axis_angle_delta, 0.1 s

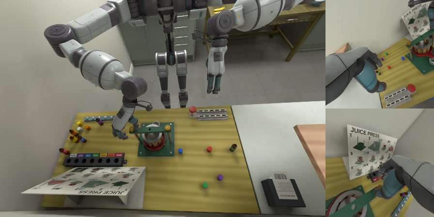R 731 -204 241, 0 0 -100, 61 -79 0, 41, tips 22 27 153, 33 89 154, 9 89 154. L 549 207 350, 1 0 -100, -100 1 -1, 59, tips 21 -18 153, 34 -98 155, 9 -98 155. Base. Camera 1045 53 899, -55 -11 -82, -2 99 -13

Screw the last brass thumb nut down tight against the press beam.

right position: -0.1 -0.1 0.0; rotation: 0.01 -0.02 1.00 19.5; gripper: 4.1; thumb: -0.1 0.1 0.0; index: 0.0 0.1 0.0; middle: 0.0 0.0 0.0
left position: 0.0 -0.1 0.0; rotation: 0.97 0.21 0.13 0.1; gripper: 5.9; thumb: 0.0 0.0 0.0; index: 0.0 0.0 0.0; middle: 0.0 0.1 0.0
base: 0.0 0.0 0.0
